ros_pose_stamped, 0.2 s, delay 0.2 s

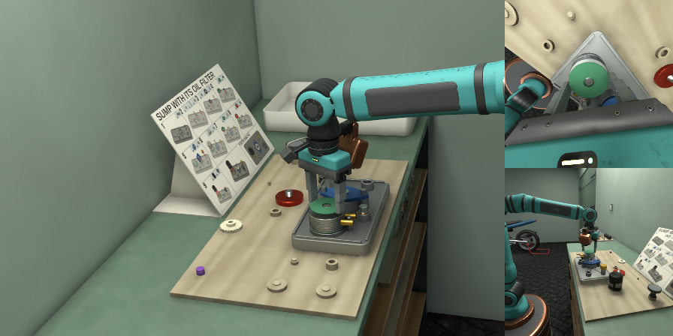R 597 -141 110, 0 0 -100, 80 -60 0, 70. Camera 385 1150 788, 25 -88 -41, -97 -23 -10
pose: {position: {x: 0.5967, y: -0.1410, z: 0.1099}, orientation: {x: -0.894, y: -0.449, z: 0.001, w: 0.000}}
gripper: {position: 0.0699}

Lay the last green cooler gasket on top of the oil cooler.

pose: {position: {x: 0.5968, y: -0.1407, z: 0.0991}, orientation: {x: -0.894, y: -0.449, z: 0.000, w: 0.000}}
gripper: {position: 0.0599}
